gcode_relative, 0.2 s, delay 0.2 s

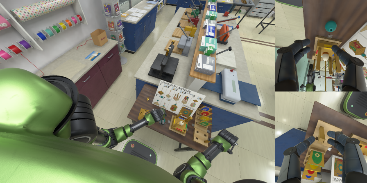R 429 -484 137, 0 0 -100, -46 89 0, 32, tips 0 -25 145, 12 24 146, -12 24 146. L 427 -75 141, 3 -41 -91, 99 12 -2, 55, tips 0 37 145, 12 -36 147, -12 -36 146. Base. Camera 97 29 984, 50 24 -83, 43 -90 0

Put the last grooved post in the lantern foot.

T1 G91 G1 X-0.1 Y0.1 Z-0.3 A0.0 B0.0 C0.0 S31.9
T2 G91 G1 X0.0 Y0.0 Z0.0 A0.0 B0.0 C0.0 S55.4
